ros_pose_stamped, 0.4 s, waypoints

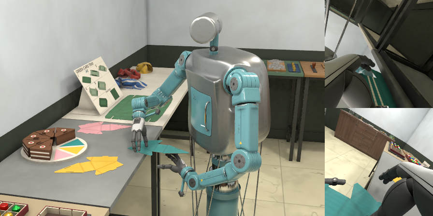R 397 -81 826, -5 32 -94, 65 73 22, 96, tips 16 -7 123, 21 106 124, 4 106 125. L 312 -45 760, 75 -60 28, 63 78 1, 96, tips 15 27 114, 21 -120 115, 4 -121 116. Base. Camera 990 1576 1598, -37 -88 -31, -92 39 0
right_pose: {position: {x: 0.3975, y: -0.0807, z: 0.8263}, orientation: {x: -0.337, y: -0.927, z: -0.147, w: 0.078}}
right_gripper: {position: 0.0960}
right_thumb: {thumb_x: 0.0159, thumb_y: -0.0067, thumb_z: 0.1234}
right_index: {index_x: 0.0212, index_y: 0.1058, index_z: 0.1242}
right_middle: {middle_x: 0.0040, middle_y: 0.1065, middle_z: 0.1252}
left_pose: {position: {x: 0.3123, y: -0.0455, z: 0.7603}, orientation: {x: 0.203, y: 0.567, z: -0.263, w: 0.754}}
left_gripper: {position: 0.0960}
left_thumb: {thumb_x: 0.0152, thumb_y: 0.0273, thumb_z: 0.1141}
left_index: {index_x: 0.0211, index_y: -0.1204, index_z: 0.1147}
left_middle: {middle_x: 0.0040, middle_y: -0.1209, middle_z: 0.1162}
base: {forward: 0.0000, left: 0.0000, turn_left: 0.000}

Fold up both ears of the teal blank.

right_pose: {position: {x: 0.3942, y: -0.0789, z: 0.8178}, orientation: {x: -0.339, y: -0.924, z: -0.157, w: 0.080}}
right_thumb: {thumb_x: 0.0209, thumb_y: -0.0079, thumb_z: 0.1228}
right_index: {index_x: 0.0212, index_y: 0.1056, index_z: 0.1243}
right_middle: {middle_x: 0.0040, middle_y: 0.1063, middle_z: 0.1253}
left_pose: {position: {x: 0.3186, y: -0.0941, z: 0.7719}, orientation: {x: 0.199, y: 0.538, z: -0.262, w: 0.776}}
left_thumb: {thumb_x: 0.0149, thumb_y: 0.0277, thumb_z: 0.1139}
left_index: {index_x: 0.0210, index_y: -0.1206, index_z: 0.1146}
left_middle: {middle_x: 0.0040, middle_y: -0.1211, middle_z: 0.1161}
base: {forward: 0.0001, left: 0.0003, turn_left: 0.000}
